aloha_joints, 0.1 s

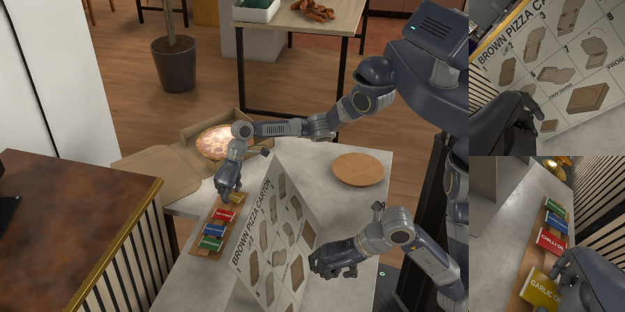R joints 69 43 -65 80 65 -73 -47, 506 -324 11, 0 0 -100, 75 66 0, 25, tips 16 19 107, 17 74 108, 6 44 75, -10 40 66, -21 39 60. L joints 62 28 -62 131 36 -96 -3, 404 173 145, 10 0 -100, -88 47 -9, 38, tips 15 -10 113, 15 -83 114, 6 -44 74, -10 -40 66, -21 -39 59. Torso joints 519. Base. Camera 824 815 1121, -22 -75 -62, -95 32 -5
[1.084, 0.481, -1.076, 2.282, 0.637, -1.677, -0.056, 0.39, 0.015, -0.010, 0.113, 0.015, -0.083, 0.114, 0.006, -0.044, 0.074, -0.010, -0.040, 0.066, -0.021, -0.039, 0.059, 1.201, 0.750, -1.132, 1.404, 1.136, -1.274, -0.819, 0.26, 0.016, 0.019, 0.107, 0.017, 0.074, 0.108, 0.006, 0.044, 0.075, -0.010, 0.040, 0.066, -0.021, 0.039, 0.060, 0.519, 0.000, 0.000, 0.000]

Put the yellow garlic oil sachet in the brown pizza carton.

[1.083, 0.482, -1.075, 2.282, 0.637, -1.677, -0.055, 0.39, 0.015, -0.011, 0.112, 0.015, -0.083, 0.114, 0.006, -0.044, 0.074, -0.010, -0.040, 0.066, -0.021, -0.039, 0.059, 1.202, 0.745, -1.134, 1.402, 1.134, -1.273, -0.822, 0.11, 0.016, 0.023, 0.105, 0.016, 0.071, 0.106, 0.006, 0.044, 0.072, -0.010, 0.040, 0.063, -0.020, 0.039, 0.057, 0.519, 0.000, 0.000, 0.000]
